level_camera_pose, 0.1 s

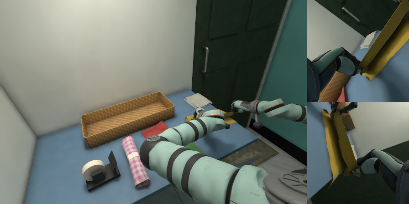R 377 544 672, -3 85 53, -69 -40 60, 0, tips 13 35 106, 18 41 105, 4 39 106. L 176 546 620, -16 92 36, 4 37 -93, 0, tips 13 -32 105, 17 -42 105, 3 -39 106. Base. Camera 1370, -5 56 83, 100 8 0
R594636418497585553431460560000t500500500i500500500m500500500 L544636405484592536504537407000t500500500i500500500m500500500 B500500500

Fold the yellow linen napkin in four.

R594636418496585553432459561000t502526489i497484493m500493496 L544637405485592536504537407000t502476489i498517492m501509495
